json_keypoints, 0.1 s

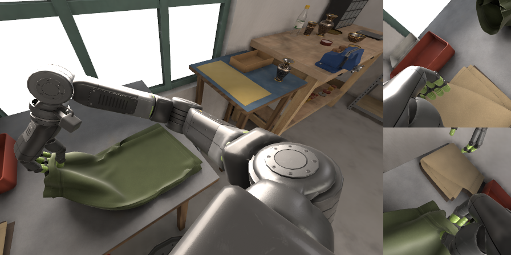R 468 -1 154, 0 -5 -100, 5 100 -5, 0, tips 16 47 121, 16 63 125, 3 60 125, -13 55 121, -28 57 109. L 413 312 151, 0 0 -100, -87 50 0, 62, tips 15 -9 125, 21 -85 126, 4 -86 125, -12 -86 122, -28 -88 109. Base. Head -48 45. Camera 85 -59 556, 41 -53 -74, -74 -67 6
{"right": {"points": [468.2, 5.6, 274.0, 467.6, -10.6, 154.7, 468.6, 9.4, 153.6], "thumb": [16.1, 46.9, 120.8], "index": [16.2, 62.5, 125.4], "middle": [2.7, 59.7, 124.8], "ring": [-12.7, 55.1, 121.2], "little": [-27.6, 56.8, 109.4]}, "left": {"points": [412.8, 312.2, 271.0, 377.6, 332.4, 150.9, 448.6, 291.4, 151.1], "thumb": [15.0, -8.5, 124.5], "index": [20.7, -85.2, 125.7], "middle": [4.1, -85.7, 125.2], "ring": [-12.4, -85.9, 121.9], "little": [-27.9, -87.8, 109.2]}, "base": [0.0, 0.0, 0.000], "head": [-0.843, 0.785]}

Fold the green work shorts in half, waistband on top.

{"right": {"points": [469.7, 26.9, 256.7, 468.8, 7.7, 137.9, 469.8, 27.6, 136.3], "thumb": [20.1, 74.5, 104.2], "index": [19.5, 38.7, 115.5], "middle": [4.4, 49.4, 119.9], "ring": [-12.7, 54.8, 121.1], "little": [-27.7, 57.6, 109.4]}, "left": {"points": [412.8, 312.2, 270.9, 377.5, 332.5, 150.8, 448.7, 291.2, 151.1], "thumb": [15.2, -7.9, 124.4], "index": [21.5, -85.3, 125.6], "middle": [4.1, -85.6, 125.2], "ring": [-12.3, -86.5, 121.9], "little": [-27.8, -88.5, 109.4]}, "base": [0.0, 0.1, 0.000]}
